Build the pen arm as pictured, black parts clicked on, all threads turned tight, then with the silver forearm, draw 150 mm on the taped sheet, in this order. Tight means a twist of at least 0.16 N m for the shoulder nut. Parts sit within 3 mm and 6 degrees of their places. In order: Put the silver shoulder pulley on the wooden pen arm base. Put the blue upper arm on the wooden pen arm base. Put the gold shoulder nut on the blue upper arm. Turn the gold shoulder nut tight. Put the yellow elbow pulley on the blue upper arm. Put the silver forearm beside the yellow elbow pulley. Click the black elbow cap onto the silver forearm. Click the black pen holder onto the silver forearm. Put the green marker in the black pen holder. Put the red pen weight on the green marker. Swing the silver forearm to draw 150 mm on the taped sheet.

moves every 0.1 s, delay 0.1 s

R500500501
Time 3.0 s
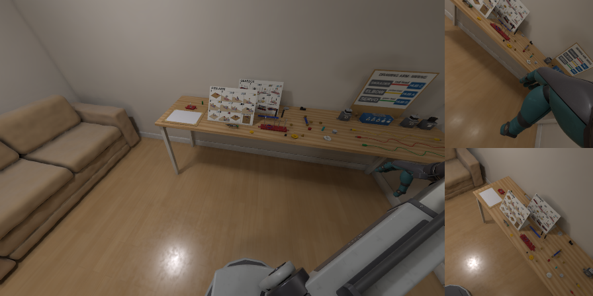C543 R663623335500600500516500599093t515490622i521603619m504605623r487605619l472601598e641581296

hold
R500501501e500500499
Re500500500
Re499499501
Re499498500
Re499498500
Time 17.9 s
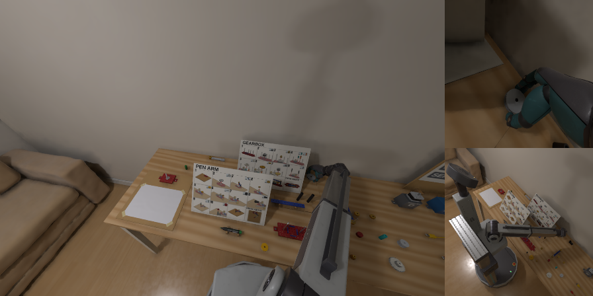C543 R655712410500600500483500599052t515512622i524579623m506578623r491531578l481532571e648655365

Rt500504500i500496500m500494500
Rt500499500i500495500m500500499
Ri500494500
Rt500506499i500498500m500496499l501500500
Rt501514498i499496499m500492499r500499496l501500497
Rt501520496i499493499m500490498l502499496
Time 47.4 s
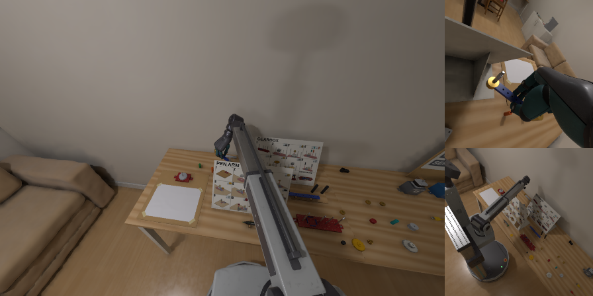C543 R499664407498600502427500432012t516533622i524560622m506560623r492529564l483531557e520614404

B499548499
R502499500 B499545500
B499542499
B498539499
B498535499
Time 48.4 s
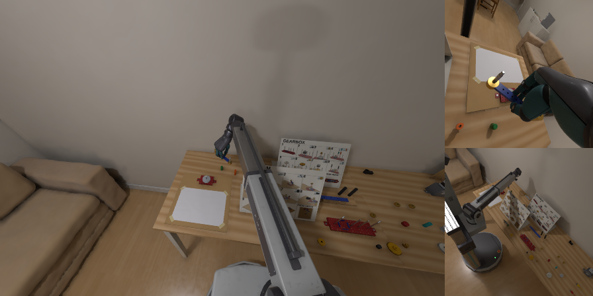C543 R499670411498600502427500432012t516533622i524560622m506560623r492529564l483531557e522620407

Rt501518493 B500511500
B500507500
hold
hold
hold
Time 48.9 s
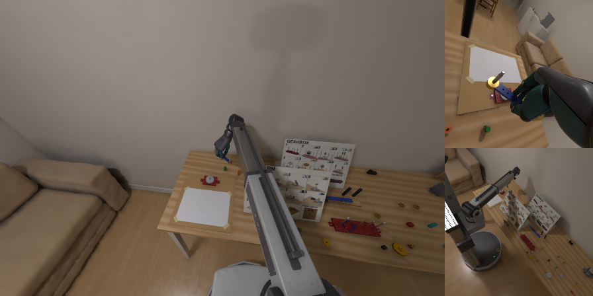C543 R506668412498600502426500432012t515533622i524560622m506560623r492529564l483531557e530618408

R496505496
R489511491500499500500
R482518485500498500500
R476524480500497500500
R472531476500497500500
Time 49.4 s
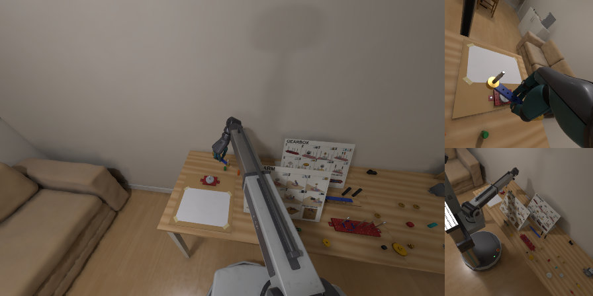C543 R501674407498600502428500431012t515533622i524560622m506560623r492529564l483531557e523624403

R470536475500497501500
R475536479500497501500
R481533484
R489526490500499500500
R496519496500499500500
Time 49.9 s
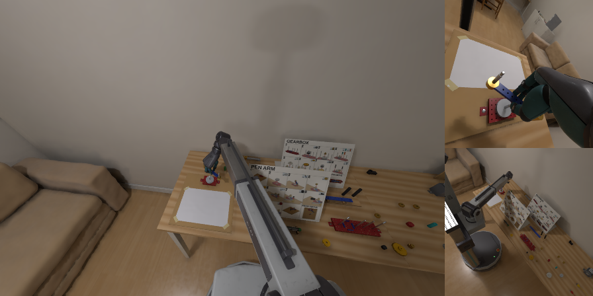C543 R488692397498600502431500428012t515533622i524560622m506560623r492529564l483531557e512639394

R500509499
R501503500
hold
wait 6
R500498501
hold
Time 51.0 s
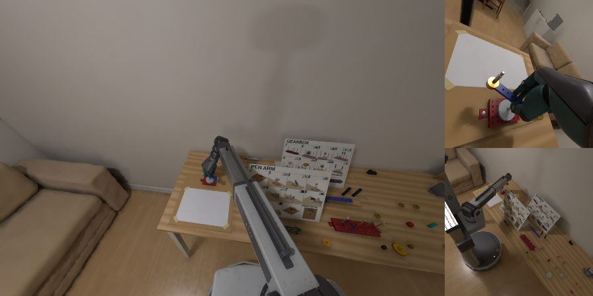C543 R487696396498600502431500427012t515533622i524560622m506560623r492529564l483531557e512642394

hold
hold
R507500494501500501500
R514501489
R518501485
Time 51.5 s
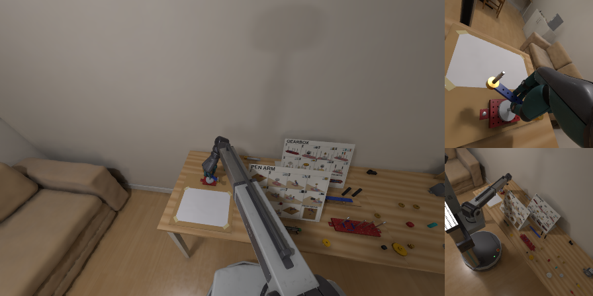C543 R489696394497600503431500427012t515533622i524560622m506560623r492529564l483531557e514642392

R518501485501500500500
R515502487
R511504491
R507506496t500518493m500491496
R503506499
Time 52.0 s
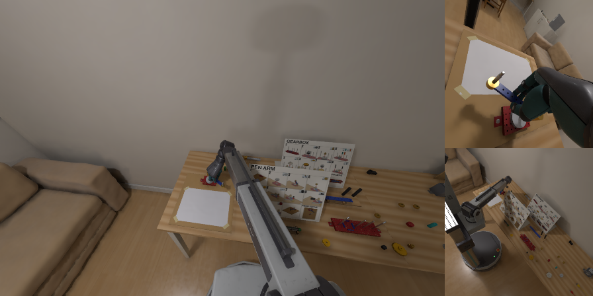C543 R495698388497600504431501427012t515533622i524560622m506560623r492529564l483531557e520643385

R501506500499500499500
R501505501
R501503501
hold
hold
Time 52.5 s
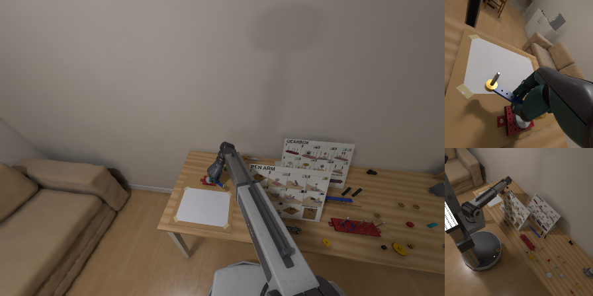C543 R496700388498600503431501427012t514533622i524560622m507560623r492529564l483531557e519645386

hold
Rt502518493
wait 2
R501499501499500499500
R502499501
R503499502499500499500
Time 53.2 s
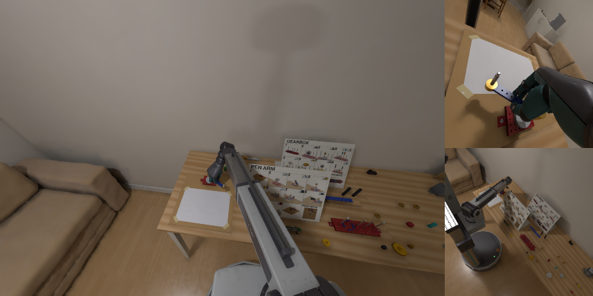C543 R496700388499600502431501427012t515533622i524560622m507560623r492529564l483531557e519645387

R503499502
hold
hold
R499500499
R498500498
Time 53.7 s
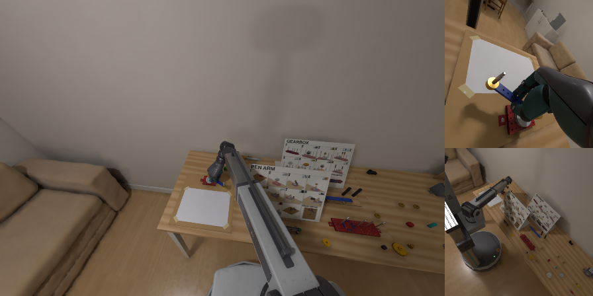C543 R496700389500600502431501427012t515533622i524560622m507561623r492529564l483531557e519645387

hold
hold
Rt503518493
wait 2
R501502500501500501500
R501505500
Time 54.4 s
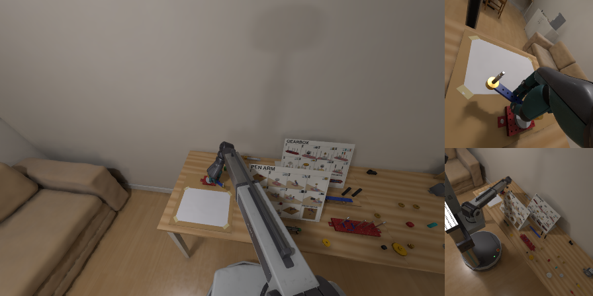C543 R495701388500600502431501427012t516533622i524560622m507561623r492529564l483531557e519646386

R502505499
R503503499
R502502499
R502502500499500499500
R502502501500500498500
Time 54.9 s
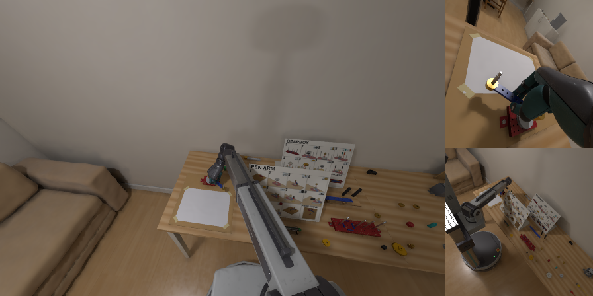C543 R496703388499600503431501428012t516533622i524560622m507560623r492529564l483531557e519647386

R502502501501500498500
R501501499499500500500
R500500499496500502500
R501500500499500501500
R502501501502500498500
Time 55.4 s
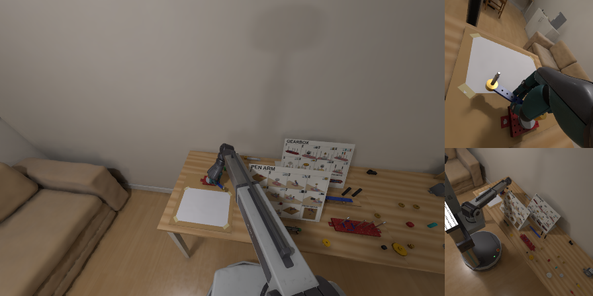C543 R496704388499600500431500428012t516533622i524560622m507560622r492529564l483531557e519648387

R501500500501500499500
R499500500497500502500
R500500500498500502500
R501500501500500500500
R501500501501500499500
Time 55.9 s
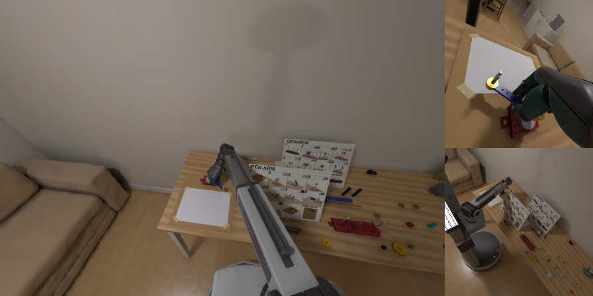C543 R496704388499600500431500428012t516533622i524560622m507560622r492529564l483531557e519649387

R500499501
hold
hold
hold
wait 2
R501500501500500499500
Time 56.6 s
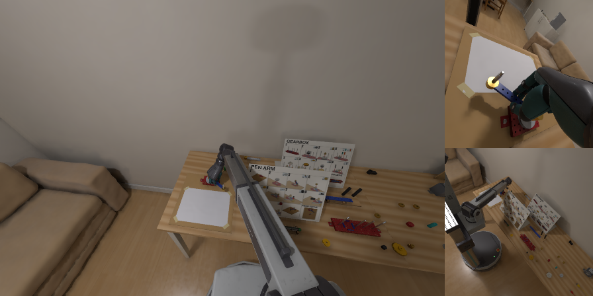C543 R495704388500600501431501428012t516533622i524560622m507560623r492529564l483531557e518649387

R500501501498500497500
R500502501497500497500
R500503501497500498500
R500504501498500498500
R500505501
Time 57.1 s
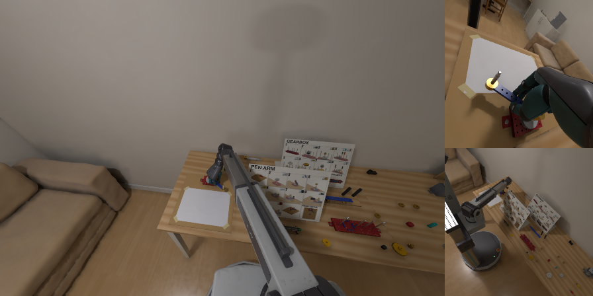C543 R495706388504600497431501428012t516533622i524560622m507560622r492529564l483531557e516650389

R501505501499500499500
R501505501499500499500
R501498501500500500500
hold
hold
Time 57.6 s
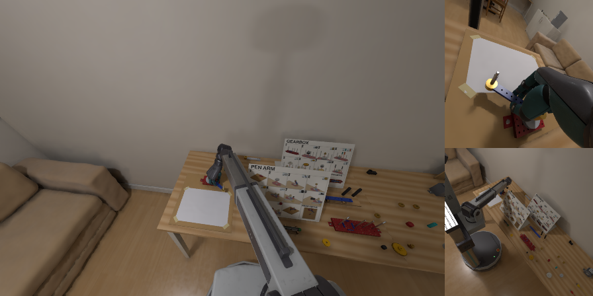C543 R495706388505600497431501427012t516533622i524560622m507560622r492529564l483531557e516651390

hold
hold
R500499500
Rt500518493
R501499500501500501500
R502499500502500501500
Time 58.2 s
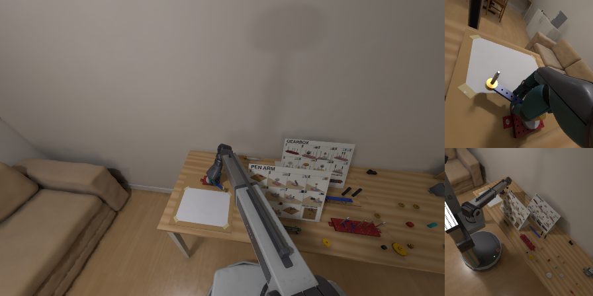C543 R495706388505600497431501427012t516533622i524560622m507560622r492529564l483531557e516651389

R502499500503500499500
R501499501
R500500501
R499500502499500502500
R499500501497500503500
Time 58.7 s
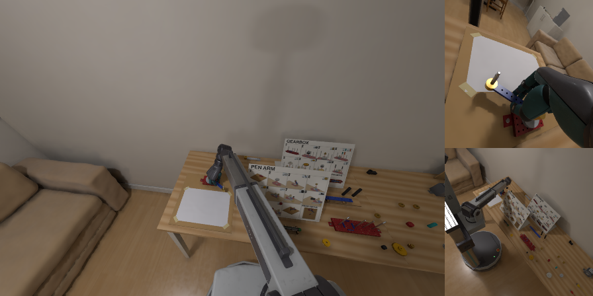C543 R495707388505600499431503428012t516533622i524560622m507560623r492529564l483531557e516650388

R500500500497500503500
R501500499498500503500
R501500500
R501500501501500499500
R501500501502500498500
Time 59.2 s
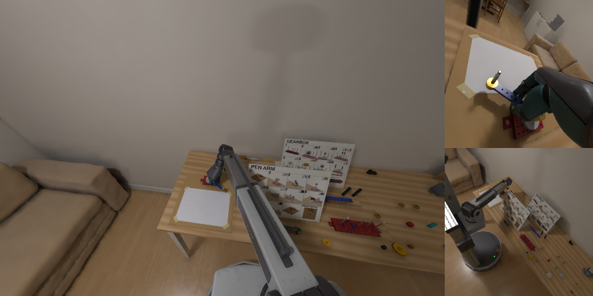C543 R495707388502600497431499428012t516533622i524560622m507560622r492529564l483531557e517652389

hold
hold
hold
R501501501499499499500
R500502501499499498500
R500503501498500498500t501518493i499492498m498492497
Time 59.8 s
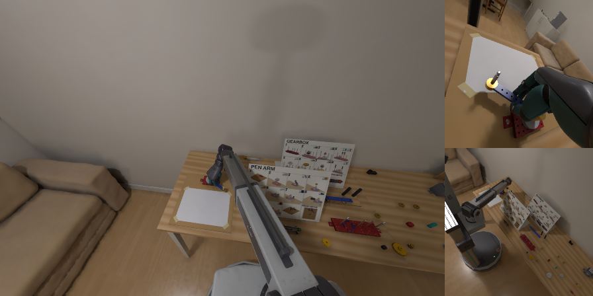C543 R495707388504600497432501427012t516533622i524560622m507560622r492529564l483531557e516651389

R501499501500500500500
hold
hold
hold
hold
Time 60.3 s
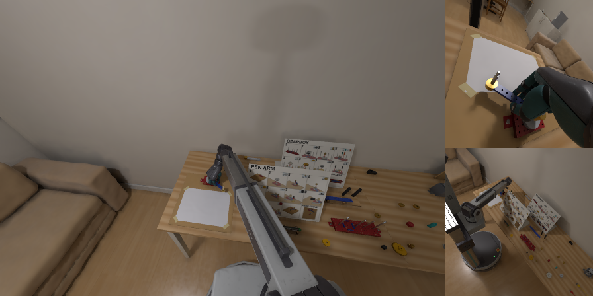C543 R495707388505600497432501427012t516533622i524560622m505560623r492529564l483531557e516651389

hold
Rt500513496i499494499m500494498r500500499
Rt500504499i500498500m500498500l501500500
Rt500499500i500501500m500501500r499500500l500500499
Rr499500500l499500500
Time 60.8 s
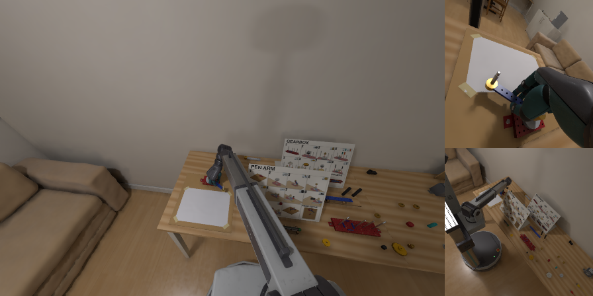C543 R495707388505600497432501427013t516532622i524560622m506561623r492529564l483531556e516651389

Rt500500499i500501500m500501499r500500499l500500501
Rt500500499i500501500m500501499r501500500
R501500500t500497500i500504501m500503500l501500500
Rt500493500i500508500m500507500r500500503l501499504
Rt499495500i500506500r500499505l500501505
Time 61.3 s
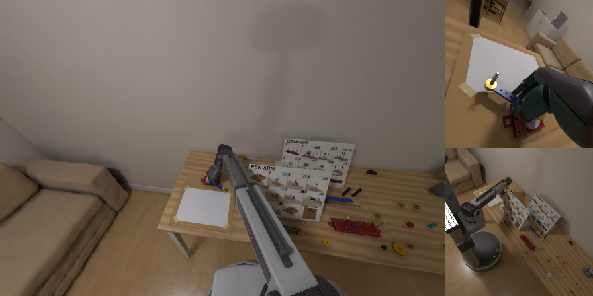C543 R495707388505600497432501427019t516530622i524564623m505563623r492529565l483531557e516651389

Rm501504500r499502509l500500506
Rr499502507l500500507
Rr499503507l500501508
Rl499501507
Rt500501500r500501503
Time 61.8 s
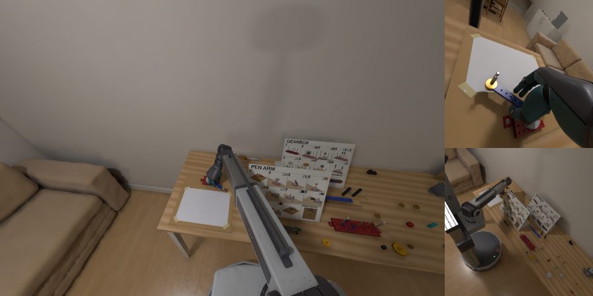C543 R495707388505600497432501427028t515525622i524569623m506569623r491531576l483531567e516651389

hold
Rl500501502
hold
R501498501t500501500i500498500m500498500
R501489500500500501500t500504500i500495500m500495500
R499481502501500502500
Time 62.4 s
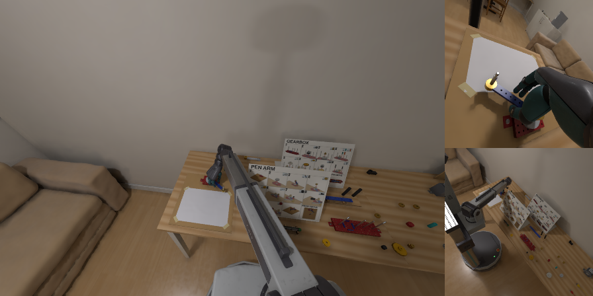C543 R495705388504600497432501427024t515527622i524567623m506567623r491532578l482532570e516650389

R491478511501500503500t500504500i499495500m500495500
R483481520t500504500
R478488525500500501500t500504499i499497499m500498499l501500500
R479495524t501514495i499492498m499493497r500499496l501499497
R486502516t500501500i501500500m500500501r500499500l501500500
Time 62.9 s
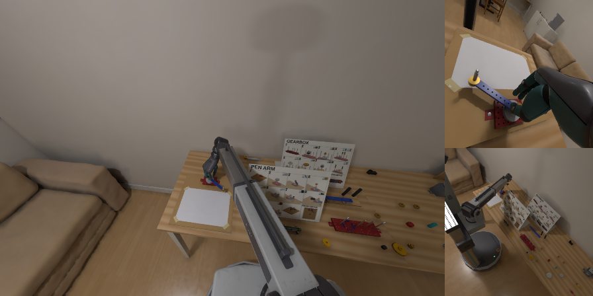C543 R487698398502600498432500427010t516535620i523560622m506561622r491532578l482532570e510644398

R493506508t500505499i500499500m500498500r500499499l501500500
Rt501509497i499496499m500495498r500499496l501500498
R501501501t500497501i500503500m500501500r500501500l500501501
Rt499493503i501504501m500504502r500501501l500501502
Rm500506502l500501502
